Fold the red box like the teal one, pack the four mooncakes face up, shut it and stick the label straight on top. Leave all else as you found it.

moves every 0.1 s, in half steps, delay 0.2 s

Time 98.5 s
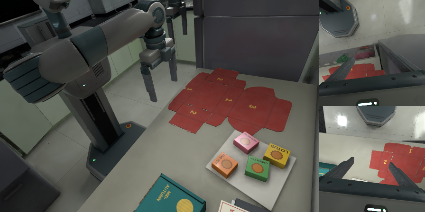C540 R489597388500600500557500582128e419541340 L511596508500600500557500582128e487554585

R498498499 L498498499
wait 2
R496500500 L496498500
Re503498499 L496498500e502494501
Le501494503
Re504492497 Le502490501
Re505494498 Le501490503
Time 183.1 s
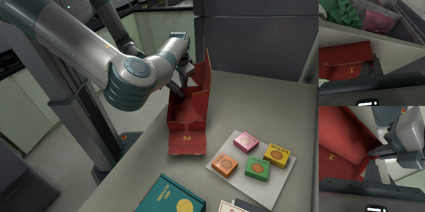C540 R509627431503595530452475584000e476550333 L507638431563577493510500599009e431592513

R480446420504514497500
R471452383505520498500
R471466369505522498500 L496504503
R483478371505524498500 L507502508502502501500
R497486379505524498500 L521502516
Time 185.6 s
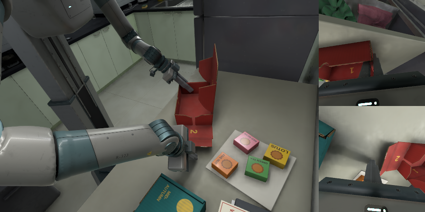C540 R509643341530589533512462592000e428533284 L519638438563577490516500599009e439588521

L499502502
hold
R499498502
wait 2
R495498540503504499500
R491494575507506499500
R492472587512506499500
R497446572514504498516
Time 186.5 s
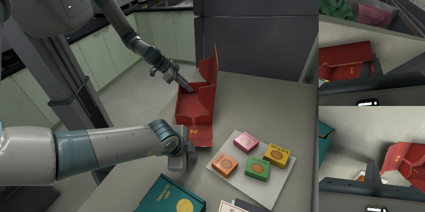C540 R509643342531589533513462592000e428533284 L519638438563577490516500599009e439588521

R505418564520502496500
R509408575522500495518
R513416594524500496500
R516436611521498497506
R516462616520498496500e532530526
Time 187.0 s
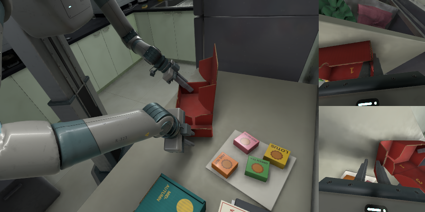C540 R508632357533585541515452587030e427534284 L519638438563577490516500599009e439588521

R516484613517498497507
R513502599
R509512588504500500500
R506522562488500501500
R503524537474500503500
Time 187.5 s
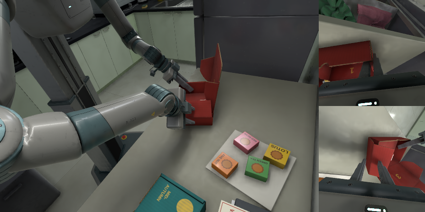C540 R512624378535578552513441580043e433539288 L519638439563577491516499599009e439588521

R500524520463502503500
R500524509455504501500
R498528504452506495500
R498532504450508488500
R496534500453508482500
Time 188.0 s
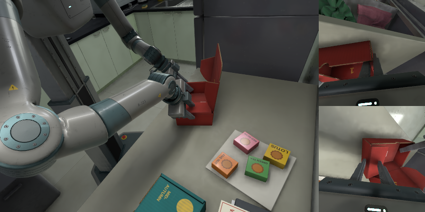C540 R513628386534584542514452587043e439548297 L519639439562578491516499599009e439588521

R493532497455508479495
R489532495459506474500e495556553
R485530495461506471495e487554551
R484526492464504468500e479552545
R486520493468504465494e472548540
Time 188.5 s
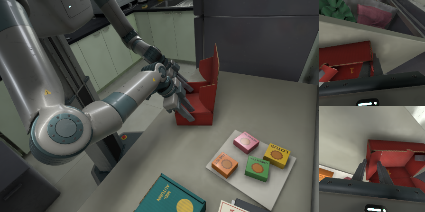C540 R513634386545589508516483597038e441559308 L519639439562578491516499599009e439588521

R489514490477502474500e476532524
R490512489489500486490e482516509
R492508485
R493508488499500502490 L499502497
R494506489499500502491
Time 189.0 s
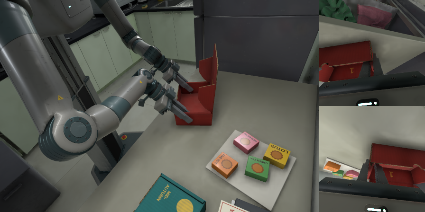C540 R511637384562577490516500599019e437567315 L519639439562578490516499599009e439588521

R495506496499500502495
R495506496499500502495
R495506497499500502495
hold
R496506498
